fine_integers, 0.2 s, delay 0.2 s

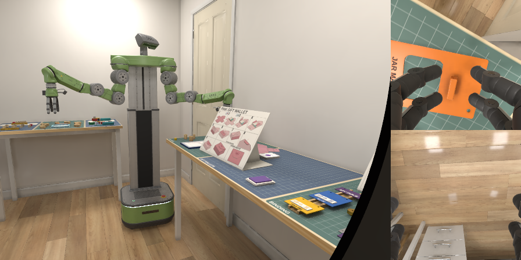R 275 -636 213, 1 0 -100, 100 7 1, 126, tips 18 -74 147, 18 74 147, -18 74 147, -18 -74 147. L 405 559 78, -11 -7 -99, -55 84 0, 32, tips 18 24 147, 18 -24 146, -18 -24 146, -18 24 146. Base. Camera 2101 -257 376, -93 32 -17, 32 95 1
27520,-63605,21270,21375,22958,67,12610,1842,-7384,14667,1842,7366,14673,-1842,7366,14673,-1842,-7367,14673,40482,55853,7797,8611,-28877,575,3185,1842,2387,14653,1842,-2398,14646,-1842,-2398,14646,-1842,2397,14646,0,0,0

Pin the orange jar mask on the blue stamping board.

27003,-63827,21214,21483,22905,-4,12610,1842,-7381,14669,1842,7362,14675,-1842,7362,14675,-1842,-7362,14675,42195,56501,7524,5947,-29482,395,3192,1842,2447,14656,1842,-2372,14695,-1842,-2372,14695,-1842,2371,14695,-1,-1,-1
